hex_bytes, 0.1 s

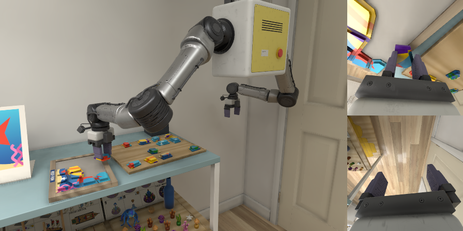R 381 347 1493, 0 100 0, 77 0 64, 94. L -297 360 883, 0 100 0, 52 0 85, 36. Base. Camera 1287, 0 23 97, 100 2 0

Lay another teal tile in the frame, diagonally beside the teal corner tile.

8008008008008008000007857138037FE802A19A8D800800800
